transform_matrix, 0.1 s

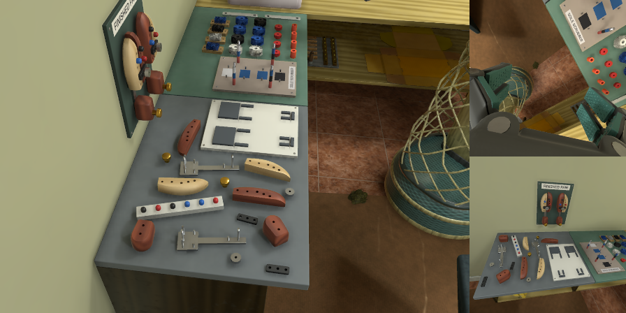R 608 -343 337, 0 0 -100, 0 -100 0, 112. Base. Camera 1723 581 953, -40 -58 -71, -83 55 2
matrix: 1.000 0.000 0.001 0.608 0.000 -1.000 0.004 -0.343 0.001 -0.004 -1.000 0.337; gripper: 0.112
base: 0.000 0.000 0.000

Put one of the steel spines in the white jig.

matrix: 1.000 0.000 0.001 0.608 0.000 -1.000 0.004 -0.341 0.001 -0.004 -1.000 0.337
